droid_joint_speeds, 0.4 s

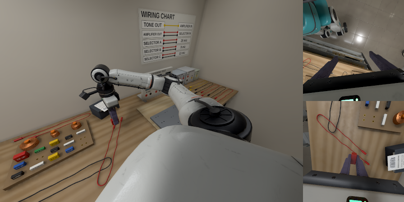R joints 70 61 -59 102 -97 105 -25, 452 -341 962, -1 0 -100, 89 -46 -1, 19. L joints 143 77 -102 126 125 -115 55, 270 330 1143, 0 0 -100, 0 100 0, 128. Torso joints 372. Base. Head -64 35. Camera 108 -79 1359, 36 -74 -57, -90 -44 0

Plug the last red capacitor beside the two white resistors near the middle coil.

[0.33, -0.70, -0.31, -0.77, -0.15, -0.05, -0.05, 1.00, 0.01, -0.01, 0.00, -0.01, 0.01, -0.01, 0.00, 0.00, -0.004, 0.000, 0.000, 0.000, 0.00, 0.00]
